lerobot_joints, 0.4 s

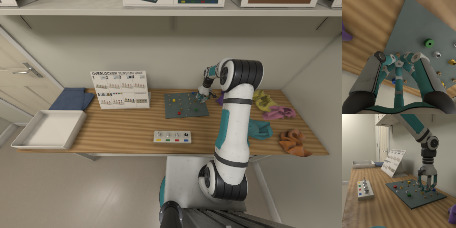R joints 4 43 87 0 50 -74, 667 -39 67, 0 0 -100, 33 94 0, 18, tips 0 -18 146, 17 -5 146, 10 14 146, -10 13 146, -16 -6 146. Torso joints 668. Camera 15 190 782, 56 3 -83, 5 -100 0
{"j1.pos": 3.8, "j2.pos": 42.7, "j3.pos": 86.8, "j4.pos": 0.2, "j5.pos": 50.2, "j6.pos": -74.5, "grip.pos": 12, "thumb_x.pos": 0.0, "thumb_y.pos": -17.6, "thumb_z.pos": 145.9, "index_x.pos": 16.9, "index_y.pos": -5.3, "index_z.pos": 146.0, "middle_x.pos": 10.0, "middle_y.pos": 14.0, "middle_z.pos": 146.1, "ring_x.pos": -9.9, "ring_y.pos": 13.4, "ring_z.pos": 146.1, "little_x.pos": -15.7, "little_y.pos": -5.7, "little_z.pos": 146.2, "t1.pos": 667.6}

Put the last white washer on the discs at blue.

{"j1.pos": 1.6, "j2.pos": 32.3, "j3.pos": 99.6, "j4.pos": 0.2, "j5.pos": 47.9, "j6.pos": -72.3, "grip.pos": 2, "thumb_x.pos": 0.0, "thumb_y.pos": -14.6, "thumb_z.pos": 144.5, "index_x.pos": 12.8, "index_y.pos": -4.3, "index_z.pos": 143.5, "middle_x.pos": 7.4, "middle_y.pos": 10.7, "middle_z.pos": 143.9, "ring_x.pos": -7.0, "ring_y.pos": 9.5, "ring_z.pos": 144.0, "little_x.pos": -10.6, "little_y.pos": -4.3, "little_z.pos": 143.8, "t1.pos": 667.6}
